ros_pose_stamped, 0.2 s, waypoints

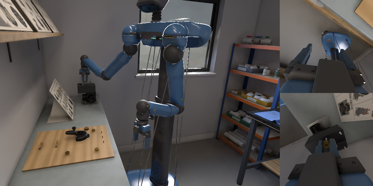R 235 -776 1092, 1 -6 -100, 84 -54 5, 23. L 299 234 954, 0 0 -100, 0 -100 0, 94. Base. Camera 880 945 1541, -59 -75 -30, -80 60 4
right_pose: {position: {x: 0.2345, y: -0.7760, z: 1.0918}, orientation: {x: 0.878, y: 0.477, z: -0.009, w: 0.031}}
right_gripper: {position: 0.0232}
left_pose: {position: {x: 0.2994, y: 0.2337, z: 0.9542}, orientation: {x: -1.000, y: -0.002, z: -0.001, w: 0.001}}
left_gripper: {position: 0.0940}
base: {forward: 0.0000, left: 0.0000, turn_left: 0.000}

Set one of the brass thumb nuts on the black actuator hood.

right_pose: {position: {x: 0.2331, y: -0.7794, z: 1.0873}, orientation: {x: 0.863, y: 0.505, z: -0.006, w: 0.018}}
right_gripper: {position: 0.0000}
left_pose: {position: {x: 0.3001, y: 0.2338, z: 0.9541}, orientation: {x: -1.000, y: 0.000, z: 0.000, w: 0.000}}
base: {forward: -0.0001, left: -0.0002, turn_left: 0.000}
